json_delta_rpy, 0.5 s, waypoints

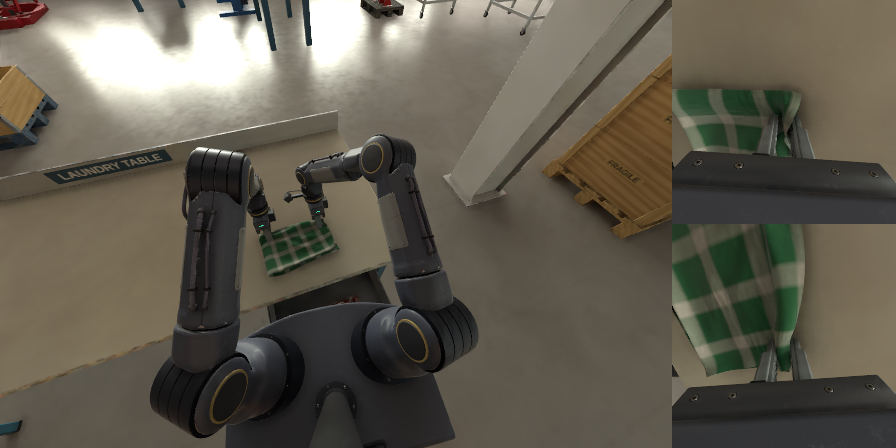R 516 -41 836, -23 -2 -97, 97 8 -23, 15. L 497 148 836, -23 -2 -97, 97 8 -23, 15. Base. Head -12 57. Camera 42 -14 1568, 53 -11 -84, -20 -98 0

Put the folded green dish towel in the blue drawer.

{"right": {"position": {"x": -5.6, "y": -0.6, "z": -2.5}, "rotation": {"roll": -0.4, "pitch": 3.6, "yaw": -0.1}, "grip": 0.05}, "left": {"position": {"x": -5.8, "y": -0.4, "z": -2.0}, "rotation": {"roll": -0.1, "pitch": 3.7, "yaw": -0.2}, "grip": 0.04}}
